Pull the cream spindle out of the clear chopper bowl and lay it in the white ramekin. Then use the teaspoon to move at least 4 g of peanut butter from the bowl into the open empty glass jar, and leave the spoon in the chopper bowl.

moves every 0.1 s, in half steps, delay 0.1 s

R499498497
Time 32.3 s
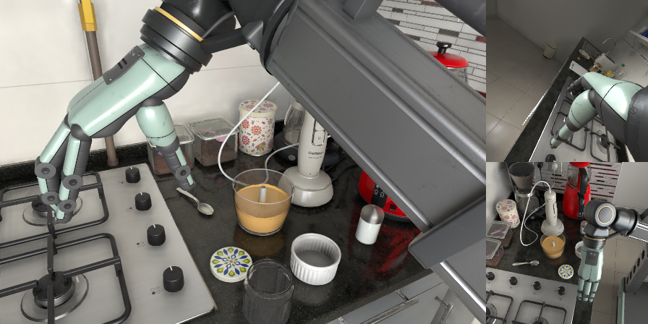C530 R473551320500600500410500456096t515488623i521606624m504606625r487607622e511511318

hold
Ri501500500r500489501
Ri502500500m501500500r500458494
Rm502500500r502436467
Rm502500500r503449447
Ri501500500r502477457
Rr501496478
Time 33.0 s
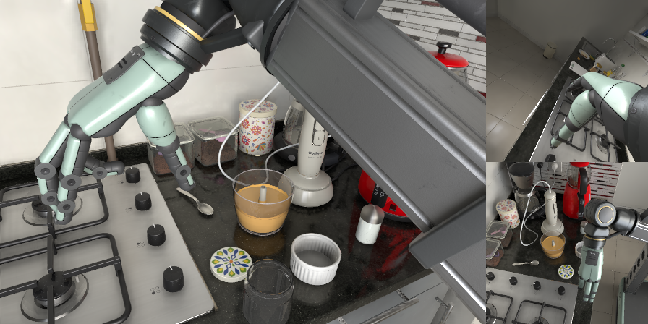C530 R473550320500600500410500456096t515488623i523606624m506606625r489543591e511510318

Rr500499493
Ri500498501r500500495
R501502504500502500500t500504501i500493501m500496500
R506506513500506500500t500507501i500490501m500493500
R515514529497516501500t500510501i500489500m500490500
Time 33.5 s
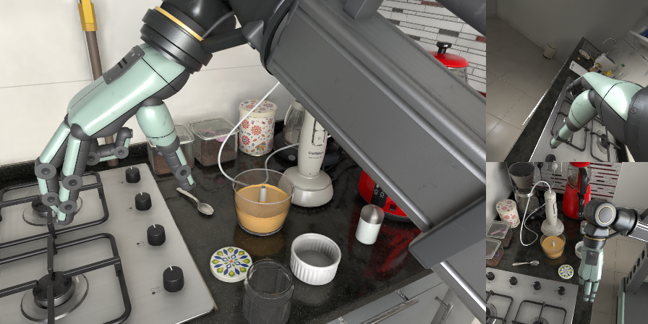C530 R473551320500600500410500456096t515489623i524603625m506606625r490540567e511511318

R528522548496524501500t500510501i500490500m500489500
R538530566493534502500t500510500i500490500m500489500
R547536582491542501500t500511500i500489500m500489500
R552540593490548503500t500511500i500489500m500489500
R555544596491550501500t500511500i500489500m500489500
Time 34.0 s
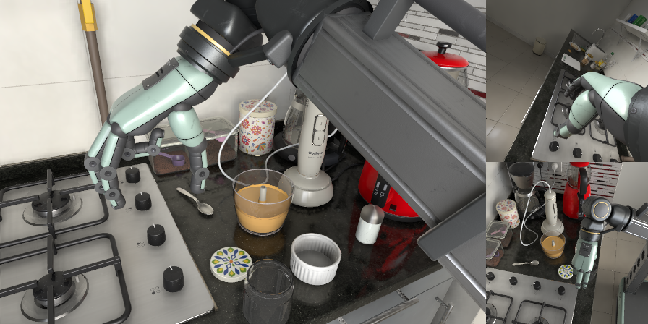C530 R479555330499600496404498472068t515504624i524585626m506589625r490540566e518515325

R557544598491550501500t500511500i500489500m500489500
R557544596493550502500t500510500i500495500m500489500
R557544596493550502500t500509500i500496500m500495500
R555544596493550502500t500503500i500498500m500495500
R555544596491550501500t500503500
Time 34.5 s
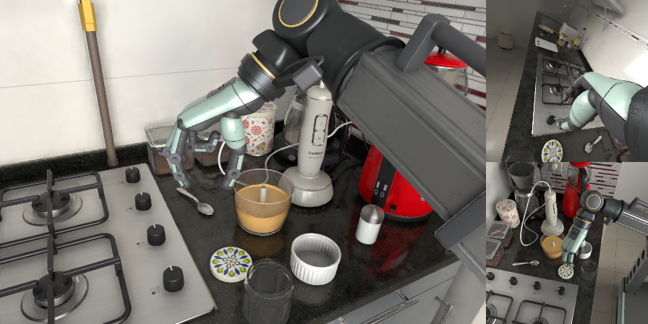C530 R490564350495599490400495507037t515520625i524572626m506573625r490540566e532524336

R555544598491550501500t500507499i500495499m500495499r500500499
R557542596491550501500t500501500i500499500m500499500
R557544596493550502500t499500500i500501500
R555542596493550502500t500498500
R555544596493550502500
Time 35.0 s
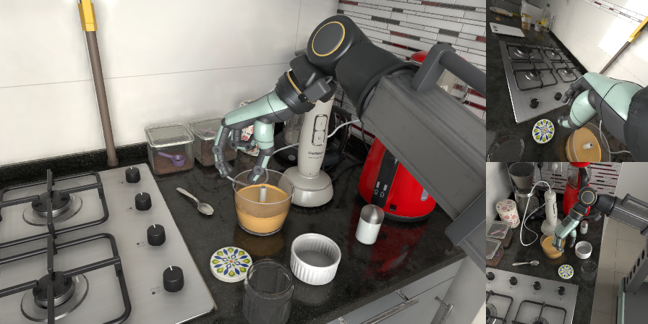C530 R502574370489598486409496542030t515524624i524569625m506570625r490540566e543532346

R555544596491550501500
R556544594490550503500
R553542591493548502500
R550536581493544502500
R539530564496536501500
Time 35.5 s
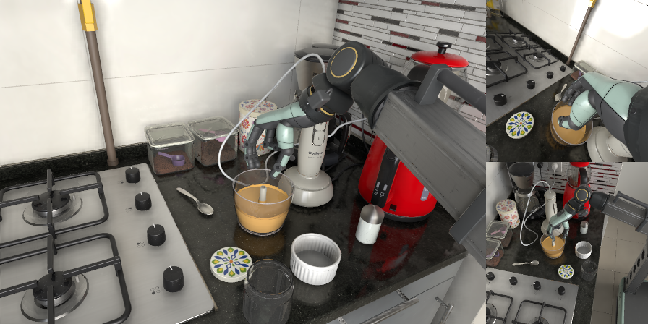C530 R513583390482597484429498571032t515523624i524571625m506570625r490540566e552540357

R528520546496526501500
R518512527498516499500
R508504513
hold
hold
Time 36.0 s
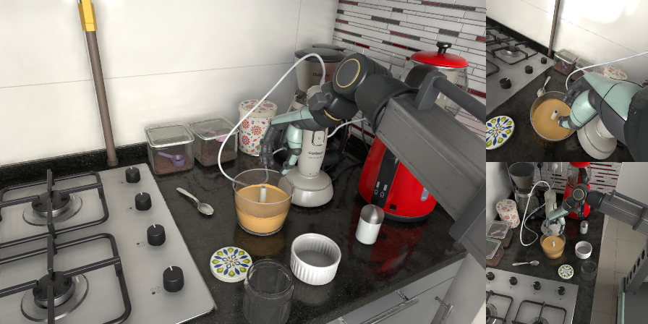C530 R519588400479597485443500582032t515523624i524571625m506570625r490540566e555544362

hold
hold
hold
R497496497
R496496494
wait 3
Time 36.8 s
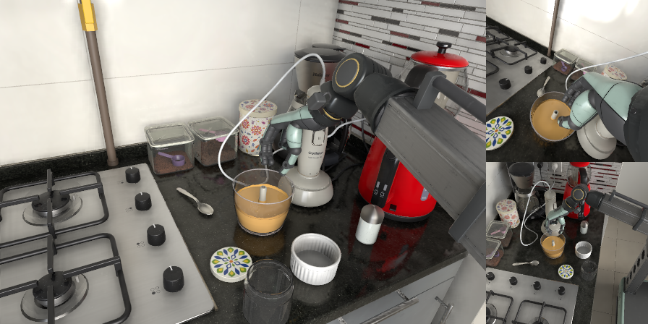C530 R519587399479597485443500582032t515523624i524571625m506570625r490540566e555544362

hold
R496506499
R494514500
R487532502
R480546503
R478556503
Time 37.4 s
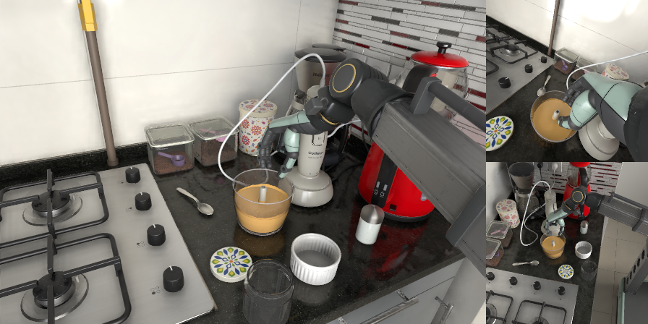C530 R518590400479597485443500582032t515523624i524571625m506570625r490540566e554545362

R478558503
R485552501
R490546499
R494534498
R497522497
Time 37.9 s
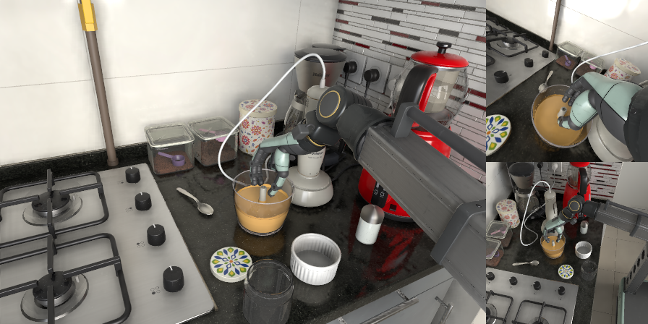C530 R515602401479597485443500582032t515523624i524571625m506570625r490540566e551555363

hold
hold
hold
R498498499
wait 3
Rt500502500i500498500m500498500
Rt500505500i500495500m500495500
Ri500495500
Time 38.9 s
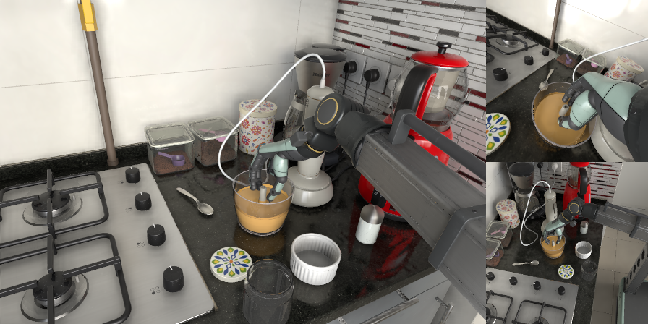C530 R514604401479597485443500582031t515524624i524570625m506570625r490540566e551558363

Rt500504500i500495500m500495500
Rt500504500i500495500m500495500
Ri500495500m500495500
Rt500503500i500495500m500495500
Rt500504500i500495500m500495500
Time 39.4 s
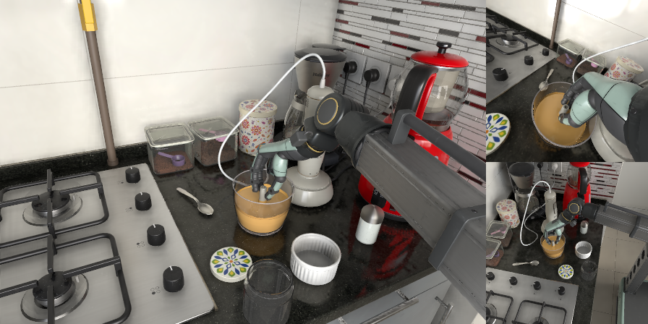C530 R514604401479597485443500582016t515530624i524562626m506562625r490540566e551558363

Ri500495500m500495500
Rt500502500i500494500m500495500
Rt500499500i500494500m500495500
Rt500501500i500498500
Rt500506498i499497498m500499498
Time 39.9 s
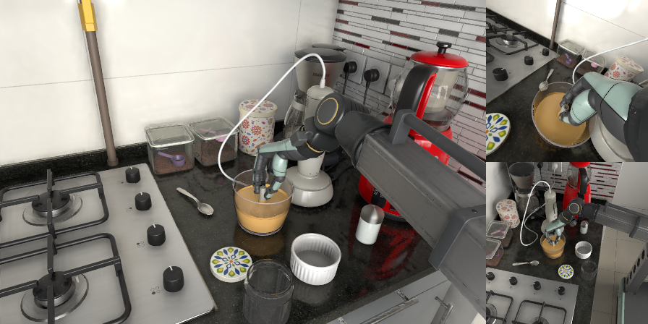C530 R514604401479597485443500582008t515532625i524556626m506555626r490540566e551558363

Rt501512497i499496498m500498498r500501498
Ri499495498m500497498r500500497
R499492497m500496498r500500497
R499484497t501508498r500500497
R499470497r500500497
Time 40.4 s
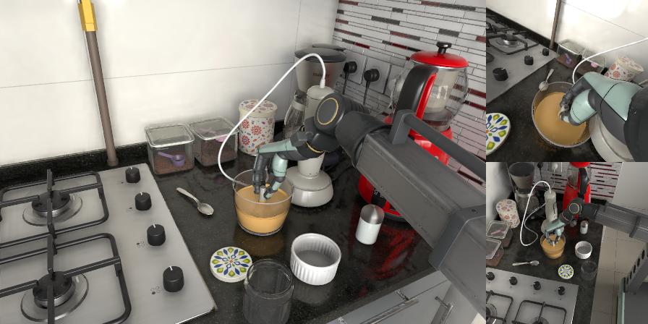C530 R514604400479597485443500582006t515534624i524556626m506555625r490540563e551558363

R499460497
R499448497r500501497
R499438497t501509497
R499428497t501510497i498494498m500495498r500501497
R501422496t501511496i498493497r500501498
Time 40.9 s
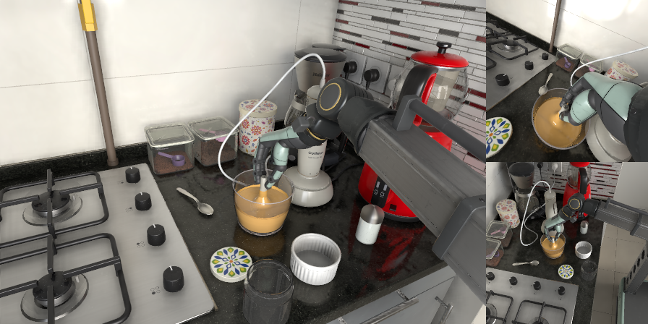C530 R514596400479597485444500583006t515534624i524556626m506555625r490541559e551551363

R501420498t501511497r500501498
R499424497m499494497r500501499
R499436497r500501499
R499454497
R499472497
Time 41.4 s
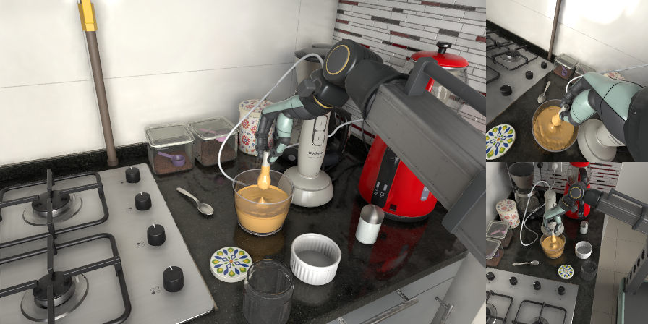C530 R515581400479597485444500583006t515534624i524556625m506554625r490543556e551538363

hold
hold
hold
hold
hold
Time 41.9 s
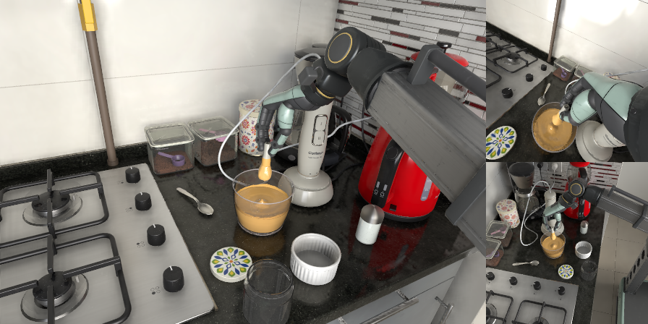C530 R515578400479597485443500582006t515534624i524556625m506554625r490543556e551535363

hold
hold
hold
Rt502510497i499494498m500497498
Rt502508498i499495499
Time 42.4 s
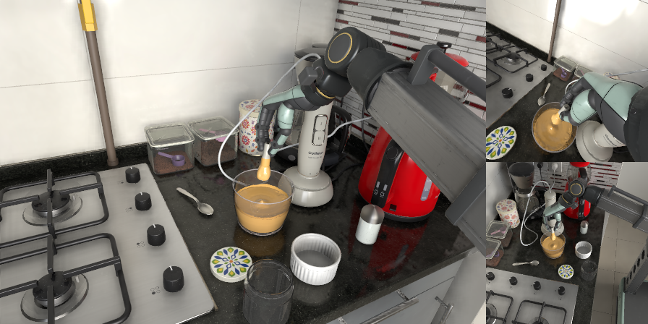C530 R515578400479597485443500582005t515534624i524556625m506554625r490543556e551535363

Rm500498499
Ri498494498
hold
hold
hold
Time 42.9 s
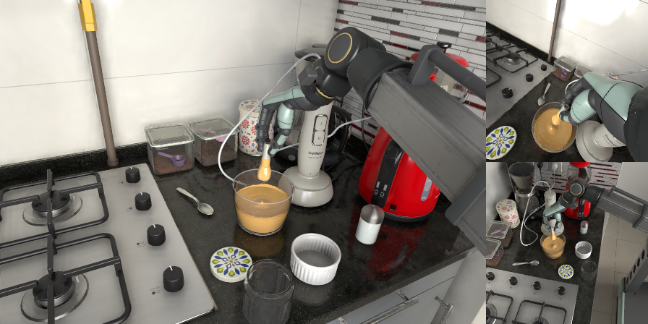C530 R515578400479597485443500582006t516534624i524556626m506554625r490543556e551535363

hold
hold
Rm500497499
Rt501509498
Rt501509497i499493497
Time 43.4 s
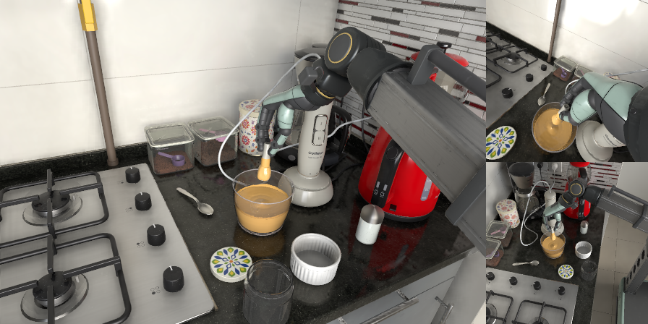C530 R515578400479597485443500582006t516534624i524556626m506554625r490543556e551535363

hold
hold
hold
R501498490503500497500
R505498479506500494500
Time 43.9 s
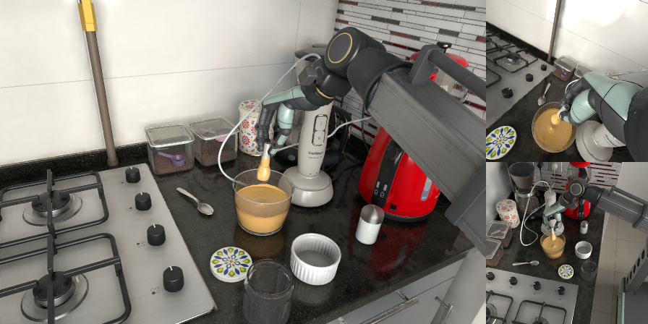C530 R515578400479597485443500582005t515534624i525556625m506554625r490543556e551535363

R515498458512500485500
R521500440517502476500
R530502421522502467500
R534506410526500462500
R534514404527500459500t502510497
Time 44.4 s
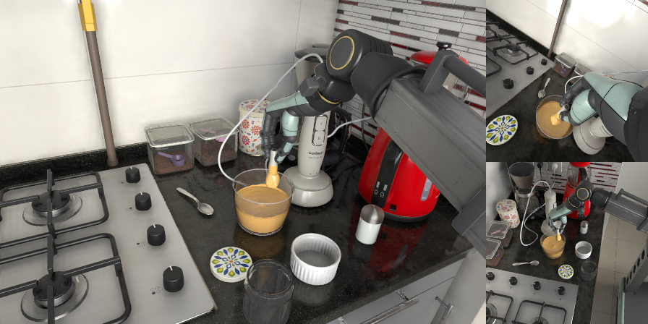C530 R518579393490599493444500583005t515534624i525556625m506554625r490543556e550535352

R532524403530500457500t502511497i498492497m500497498
R527538404530500457500
R524552407530500457500
R520562412528500457500
R518568419527500459500
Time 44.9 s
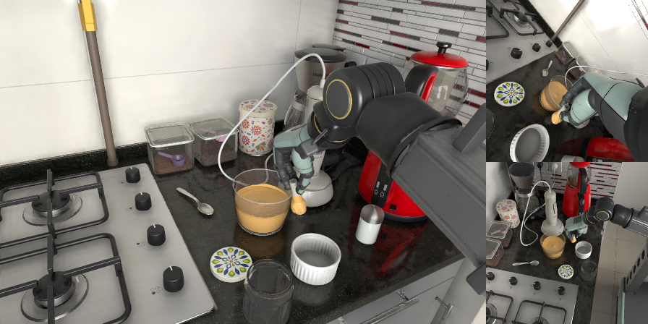C530 R526584374519597514444499583005t516534624i525556625m506554625r490543556e545541325

R516568431523500464500
R515568446521500469500
R511564463514500477500
R507562479510500482500
R505554493507500487500
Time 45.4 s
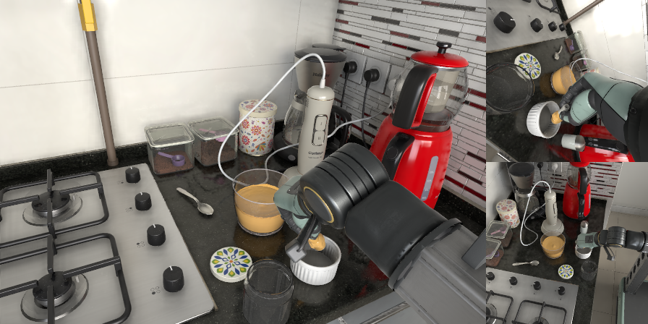C530 R531598362542586529444499583005t516534624i525556625m506554625r490543556e541556305

R503548499505500491500
R502536501504500495500
R500524500
hold
R499504497
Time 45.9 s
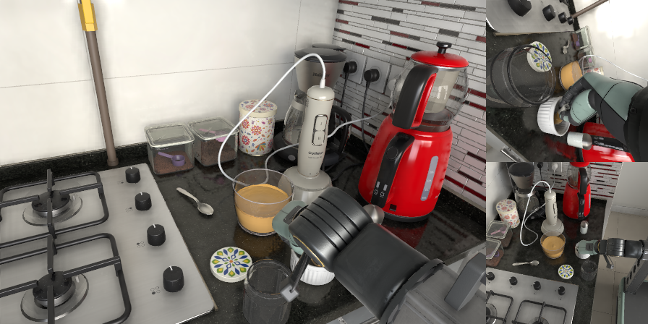C530 R532607361547582532444500583005t516534624i525556625m506554625r490543556e540565303

Rt501510497m500498500
Rt502511496i497492497
hold
Rm500497499
Rt501511497
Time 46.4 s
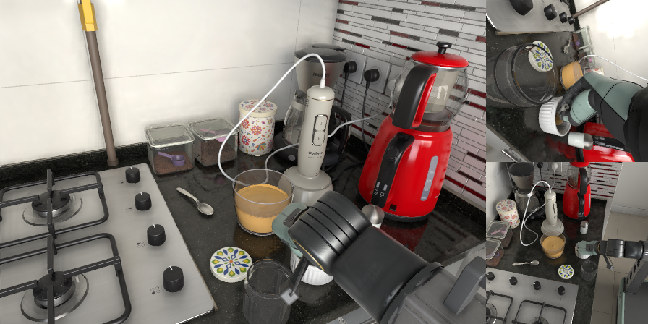C530 R532608361547582532444500583005t516534624i524556626m506554625r490543556e540565303

hold
hold
hold
hold
hold
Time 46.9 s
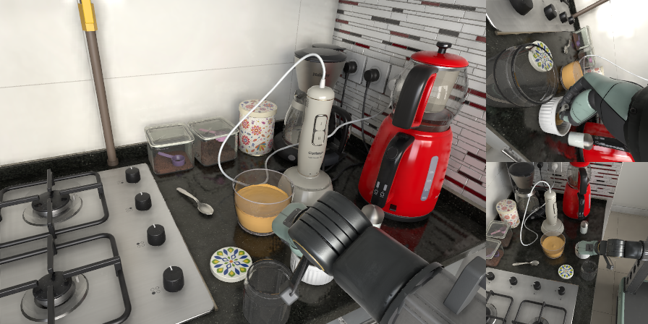C530 R532608361547582532444500583005t516534624i524556626m506553625r490543556e540565303

hold
hold
Rt500506499i499496499m500499500
Rt500499500i500499500m500499500
Ri500501500m500501500
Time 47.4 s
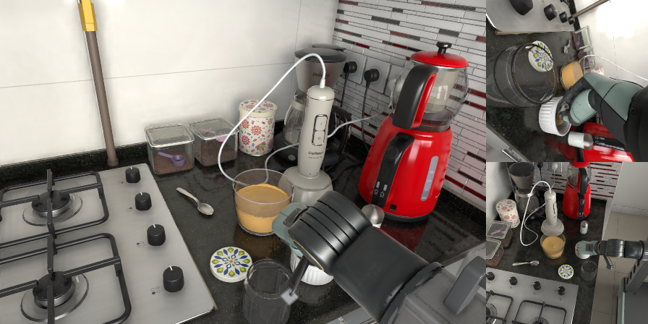C530 R532608361547582532444500583006t516534624i524556626m506553625r490543556e540565303

hold
Rt500499500i500501500m500502500
Ri500501500m500502500
Rt500495500i500505499m500507500
Rt500493500i499510499m500512500r500498505
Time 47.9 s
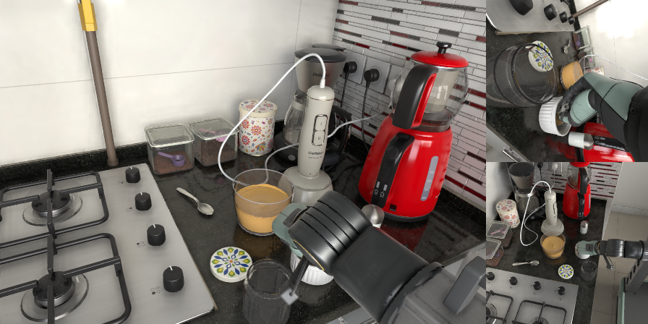C530 R532608361547582532444500583010t516532624i524558626m506555625r490543556e540565303

Rt499494500i500508500r500497506
Rt499497500r500498507
Rt499500500r500499505
Rt500501500r500500504
R498496499
